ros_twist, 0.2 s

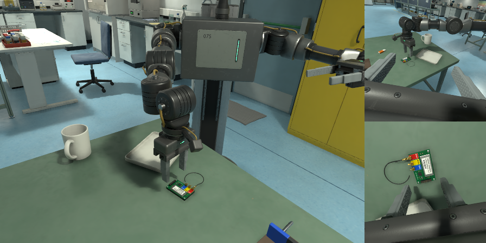R 734 -155 56, 0 0 -100, 79 -62 0, 58. L 580 243 298, 9 -98 -20, -99 -6 -14, 110. Camera 1261 -120 496, -88 -3 -47, -5 100 3

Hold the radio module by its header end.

right_twist: {linear: {x: 0.000, y: -0.003, z: -0.081}, angular: {x: 0.00, y: 0.00, z: 0.02}}
right_gripper: {position: 0.058}
left_twist: {linear: {x: 0.000, y: 0.000, z: 0.000}, angular: {x: 0.00, y: 0.00, z: 0.00}}
left_gripper: {position: 0.110}
